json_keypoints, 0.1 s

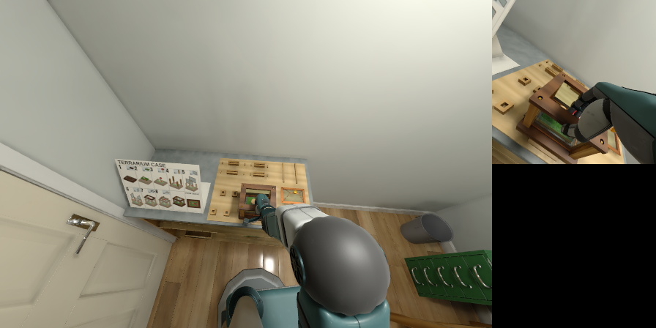R 21 500 998, -16 6 -99, 18 98 3, 21, tips 16 28 124, 21 64 126, 4 65 125. Base. Head 85 56. Camera -54 244 1756, 5 56 -83, 100 -9 0
{"arm": {"points": [40.3, 493.0, 1116.7, 17.6, 479.5, 997.8, 24.9, 519.9, 998.9], "thumb": [15.6, 28.3, 124.3], "index": [21.1, 64.2, 125.7], "middle": [4.1, 64.7, 125.2]}, "base": [0.0, 0.0, 0.000], "head": [1.484, 0.977]}

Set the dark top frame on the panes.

{"arm": {"points": [40.4, 493.1, 1115.4, 17.3, 478.0, 996.5, 25.2, 521.9, 997.8], "thumb": [15.6, 25.2, 124.3], "index": [21.0, 67.1, 125.7], "middle": [4.1, 67.6, 125.2]}, "base": [0.1, 0.0, 0.000]}
